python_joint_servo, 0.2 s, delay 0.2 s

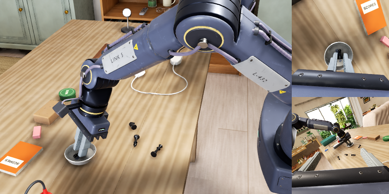R joints 7 20 -11 132 87 70 44, 399 -80 1006, 38 92 -7, 86 -38 -35, 110. L joints 17 43 15 87 -57 42 89, 594 299 823, 29 13 -95, 83 -53 18, 15. Torso joints 454. Camera 186 858 1385, 32 -79 -53, -93 -36 -3
right.servo_j([0.119, 0.345, -0.185, 2.298, 1.515, 1.222, 0.763])
right.gripper.move(0.110)
left.servo_j([0.290, 0.755, 0.266, 1.517, -0.987, 0.742, 1.549])
left.gripper.move(0.015)
torso.move(0.454)

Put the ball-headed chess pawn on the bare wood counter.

left.servo_j([0.277, 0.660, 0.310, 1.575, -0.944, 0.791, 1.470])
left.gripper.move(0.013)
